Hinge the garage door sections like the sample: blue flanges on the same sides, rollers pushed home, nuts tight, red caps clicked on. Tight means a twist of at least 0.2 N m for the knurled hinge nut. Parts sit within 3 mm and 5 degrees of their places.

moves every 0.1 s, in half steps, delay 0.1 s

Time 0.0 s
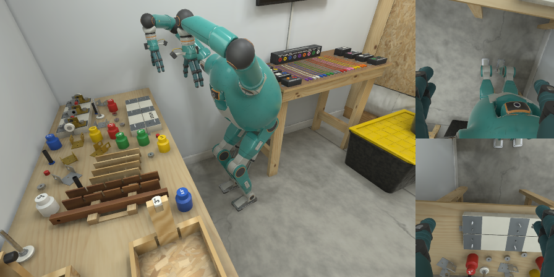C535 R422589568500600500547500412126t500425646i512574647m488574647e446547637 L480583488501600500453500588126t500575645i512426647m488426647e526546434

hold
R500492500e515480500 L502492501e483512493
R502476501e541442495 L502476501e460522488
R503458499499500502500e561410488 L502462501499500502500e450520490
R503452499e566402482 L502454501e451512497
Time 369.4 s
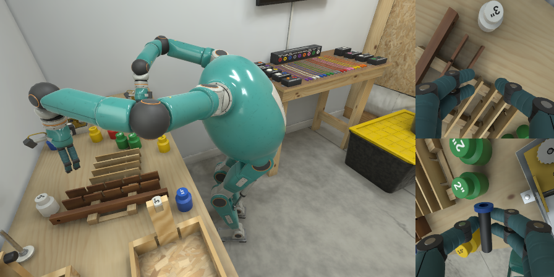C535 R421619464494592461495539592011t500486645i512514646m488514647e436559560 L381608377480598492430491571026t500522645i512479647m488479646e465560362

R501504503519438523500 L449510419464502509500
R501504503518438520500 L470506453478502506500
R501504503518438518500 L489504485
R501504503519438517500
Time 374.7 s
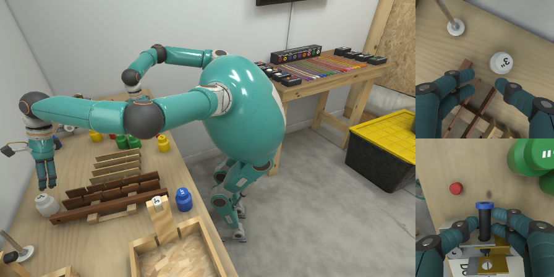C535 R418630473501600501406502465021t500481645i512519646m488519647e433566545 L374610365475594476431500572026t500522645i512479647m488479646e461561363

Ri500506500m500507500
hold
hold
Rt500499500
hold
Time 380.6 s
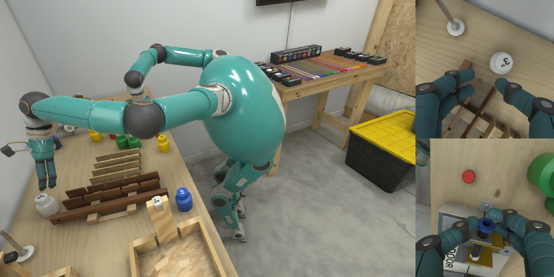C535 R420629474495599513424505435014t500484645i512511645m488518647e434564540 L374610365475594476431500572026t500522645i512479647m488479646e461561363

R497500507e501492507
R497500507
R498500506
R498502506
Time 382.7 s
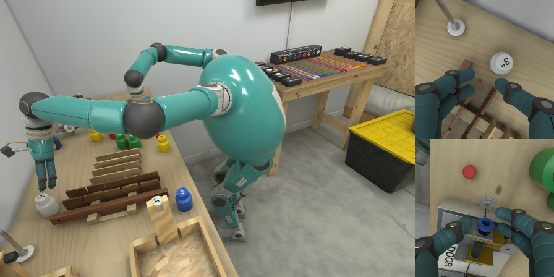C535 R419629475495599513424505435031t500475645i512522646m488523647e434564541 L374610365475594476431500572026t500522645i512479647m488479646e462561363

R502500496
R505500489
R501498481t500499500
R495496476t500503500
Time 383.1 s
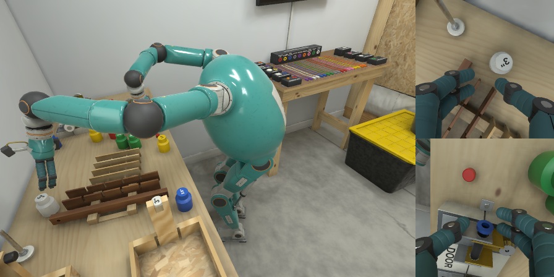C535 R419629472495599513424505435035t500471646i512523646m488523647e434564539 L374609366475594476431500572026t500522645i512479647m488479646e462561364

R481494479t500504499
R467492484t500504500
R476494496
R488498508
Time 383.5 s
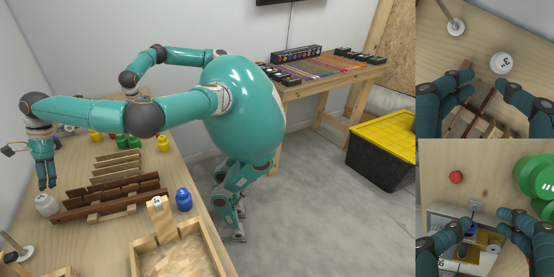C535 R414628470495599513424505435031t500475646i512523646m488523647e434564535 L374610365475594476431500572026t500522645i512479647m488479646e462561363

R493500512
R495500513
hold
R498500504
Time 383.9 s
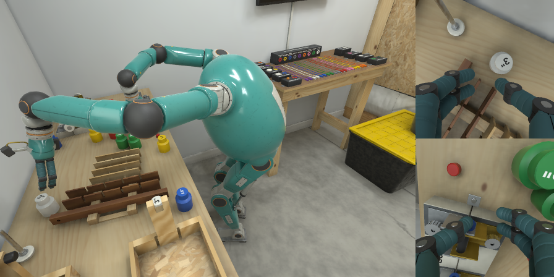C535 R413628472495599513425505435030t500476646i512523646m488523647e434564537 L374610365475594476431500572026t500522645i512479647m488479646e462561363

R500500500
R502500496
R502500494
hold
hold
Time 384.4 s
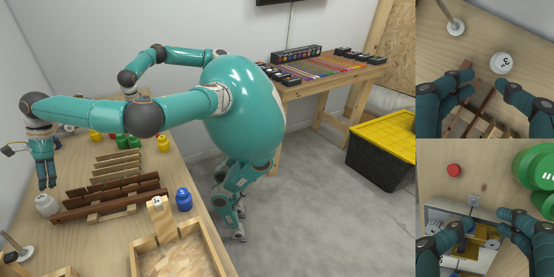C535 R414628471495599513424505435030t500476646i512523646m488523647e434564536 L374610365475594476431500572026t500522645i512479647m488479646e462561364

R500500500
R499498502500502500500t500504500i500496500m500496500 L501500498500496500500i500501500m500499501
R500480506497510501500t500504499i500498500m500497500 L498500488506474507500t500496499i500503499m500502500
R502460512492522503500t500503500i500497500m500497500 L495498476514452512500t500498500i500502500
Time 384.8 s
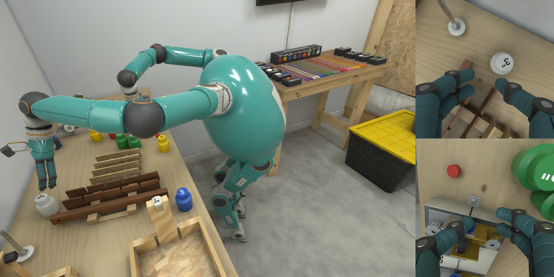C535 R414625472495599512421503439025t500479645i512521646m488521647e434563537 L374610364475594476422496563024t500521645i512480647m488480647e461561363

R501462518487540505500t500503499m500498500 L494496472519440517500t500496499i500503499m500503499
R500476522484556507500t500506498i500496499m500496499 L494496472519440517500t500501500i500500501m500499500
R501486524483564504500t500501500i500499500m500499500 L494496472517440516500t500501500i500499500m500500501
R501488524482564501500t500499500 L494498472517440516500i500499500
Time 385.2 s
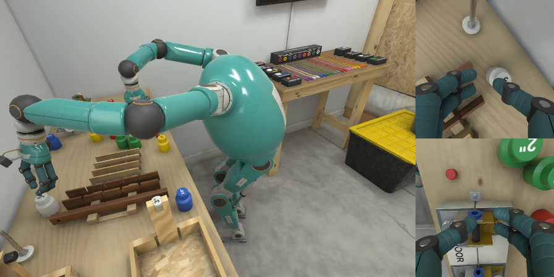C535 R414620476494600502403495476019t500482645i512518646m488518646e434560546 L372609357475594478404479520023t500520645i512481647m488480647e461561363

R500488526480564501500t500497501e503490555 L494498472517440516500
R502488527481564499500e508486555 L494496472519440517500m500501500
R502488527482564497500 L494496474519440517500
R500488526480564496500 L494496472520440515500
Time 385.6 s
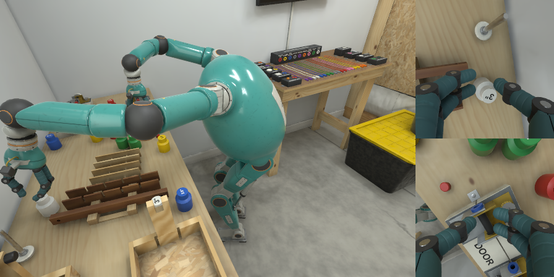C535 R414617482493599491403496524022t500480645i512519646m488519647e436557558 L371608351473594480409468473022t500520645i512481646m488481647e461562363

R500488526481564494500 L494496472518440514500e498496504
R500490526482564492500 L494498472518440514500e498496504
R500490526480564490500 L494496474520440515500e494498504
R502490527481562488500 L494498472520440515500
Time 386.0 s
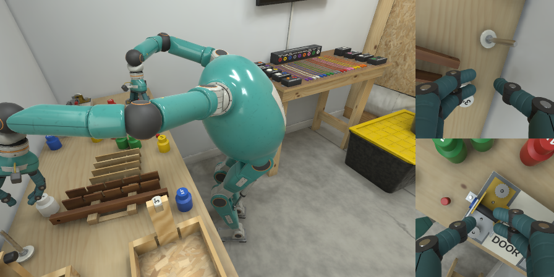C535 R414615487492598481422506562022t500480645i512519646m488519647e438556569 L370607346473594481430467437022t500520645i512481646m488481647e460562364

R502490527480562485500 L494498472518440514500
R502490527480562485500 L494498472520438515500
R500490526481562483500 L494498472521438513500
R501490524480560481500e523494544 L496498472519440512500
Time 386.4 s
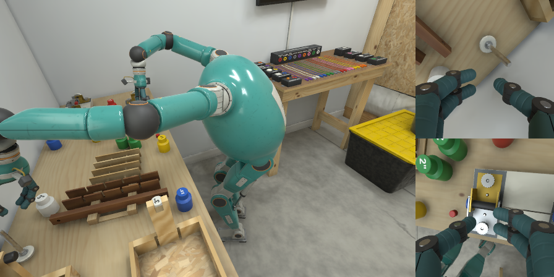C535 R415612493492595470464526590022t500480645i512519646m488519647e442557580 L368607339472594482475475407022t500520645i512481646m488481647e458562365

R501490524481560479500 L494498472519440512500
R502490527481560479500 L494496472520440515500
R502490527479560476500 L494498472521440513500
R500492526480558475500 L494500472521442513500
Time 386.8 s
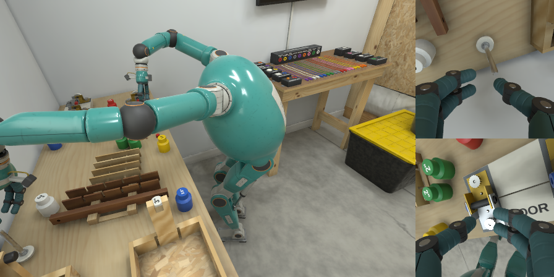C535 R415610497491591460505540591022t500480645i512519646m488519647e448556590 L367606334470594483515487402022t500520645i512481646m488481647e455563367

R500490526481558473500 L495506474519446512500
R502490527480556470500 L496512479516454509500
R502490527480556470500 L496510488508472506500
R500492526481554468500e529498534
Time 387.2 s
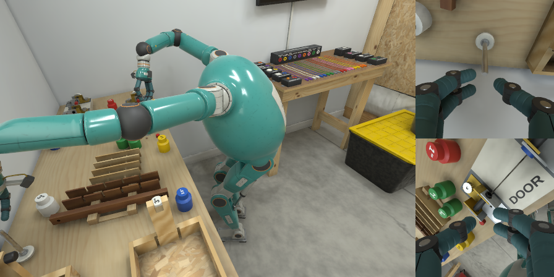C535 R415608503491587451551546573022t500480645i512519646m488519647e454558598 L366608330470594484546500411022t500520645i512481646m488481647e452565368

R500490526480554466500
R501490524480552466500
R502492527480552464500
R502490527480550464500 L500500500
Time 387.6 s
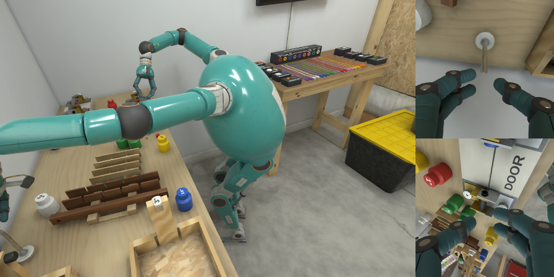C535 R415606508491581441585537538022t500480645i512519646m488519647e460558606 L366608330469594484547500412022t500520645i512481646m488481647e452564368

R500490526479550461500
R500490526480550459500
R501492524481546457500
R501492524480544459500
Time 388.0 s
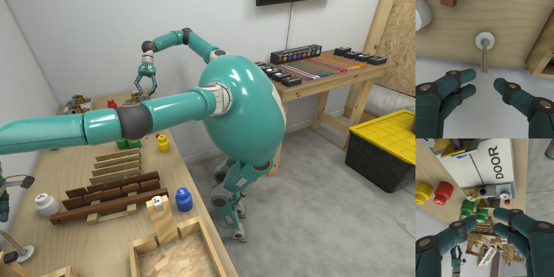C535 R416603514492573432600507496022t500480645i512519646m488519647e467559611 L366608329469594484547500411022t500520645i512481646m488481647e452564368

R500494515488526476500
R500498504495508491500
R500500500
R500500500500500500500
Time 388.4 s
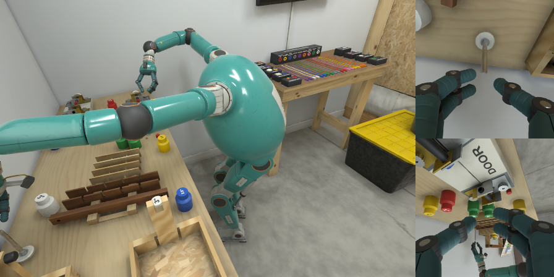C535 R416603515491571430599500488022t500480645i512519646m488519647e469560613 L366608329469594484547500411022t500520645i512481646m488481647e452564368

hold
hold
L501514503
L501530503
L502534501
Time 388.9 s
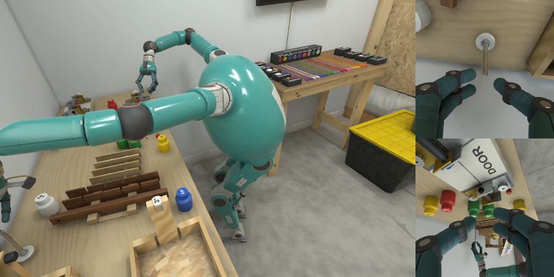C535 R416603515491571430599500488022t500480645i512519646m488519647e469560613 L366611330469594484547500411022t500520645i512481646m488481647e453565367

L502532501
L501528503
L501524503501500498500
L500514500
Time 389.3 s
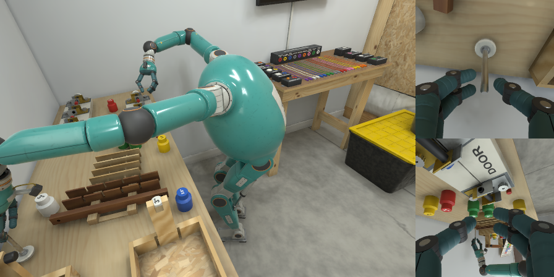C535 R416603515491571430599500488022t500480645i512519646m488519647e469560613 L367618330470594484547500412022t500520645i512481646m488481647e454567366

hold
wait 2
Lt500496500i500505500m500506499
hold
hold
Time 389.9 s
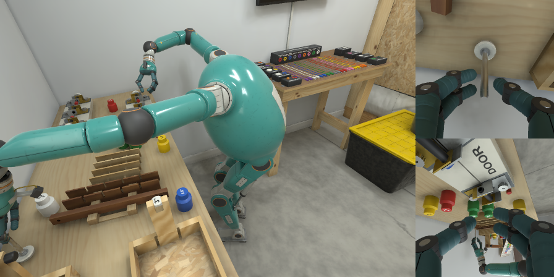C535 R416603515491571430599500488022t500480645i512519646m488519647e469560613 L367618330470594484547500412017t500518645i512484647m488484647e454567366

Lt500496500i500505500m500505500
Lt500496500i500505500m500504500
Li500505500m500504500
Lt500496500i500505500m500505500
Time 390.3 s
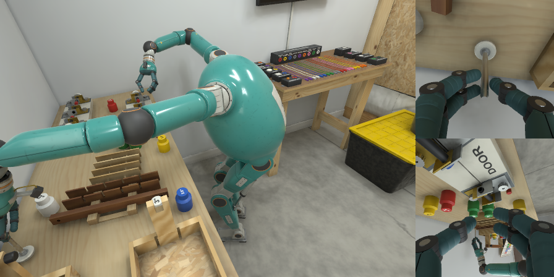C535 R416603515491571430599500488022t500480645i512519646m488519647e469560613 L367618330470594484547500411008t500514645i512489647m488489646e454567366

Lt500496500i500505500m500505500
Lt500501500i500505500m500499500
Lt500499500i500501500m500502499
Lt500494497i500504498m500507497
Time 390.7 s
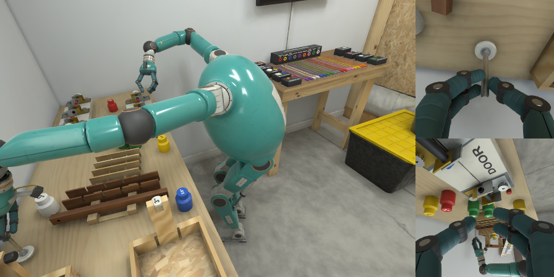C535 R416603515491571430599500488022t500480645i512519646m488519647e469560613 L367618330470594484547500411005t500513645i512494647m488489647e454567366

Lt500487494i500508495m500512495
Lt500484492i500511494m500515493
Li500508496
R502500484e496488494 L500482500498504499500t500487494m500515493
